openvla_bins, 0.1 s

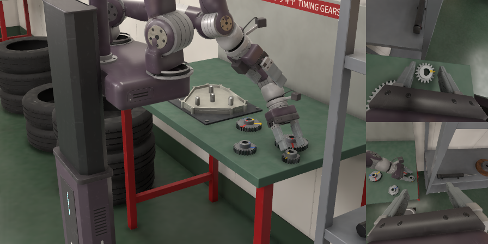R 229 -116 1421, 64 57 51, 52 16 -84, 94. L 349 72 1688, 29 93 -22, -89 18 -42, 58. Base. Camera 797, -1 -92 -40

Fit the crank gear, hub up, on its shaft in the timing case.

128 128 128 128 128 128 255 128 128 128 128 128 128 157 128 128 128
